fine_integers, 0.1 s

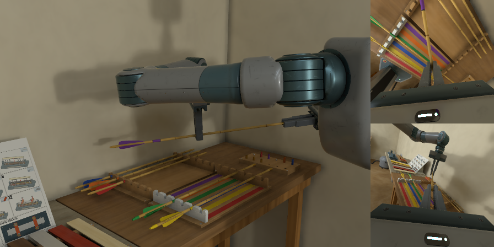R 539 -97 250, 24 96 -10, 94 -21 27, 9. L 622 228 209, 9 -12 -99, 97 -23 12, 7. Base. Camera -620 803 581, 90 -38 -23, -39 -92 0
53910,-9689,24966,-13496,-13896,-15110,861,62179,22822,20907,23529,18476,-1,749,0,0,0

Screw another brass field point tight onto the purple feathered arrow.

54018,-9642,24989,-16019,-8195,-10619,0,62315,22830,20966,22487,17692,1316,48,0,-11,-3
